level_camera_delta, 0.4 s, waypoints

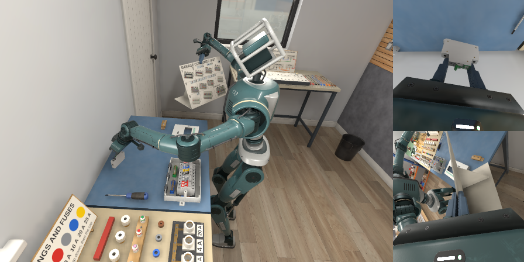R 57 467 1518, -22 65 -73, -62 49 62, 3. L -353 709 773, -48 86 17, -35 -1 -94, 44. Base. Camera 847, 4 58 81, 100 -6 0

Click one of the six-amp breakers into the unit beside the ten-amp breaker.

R500499500500500500502 L625495552500552499490 B500500500
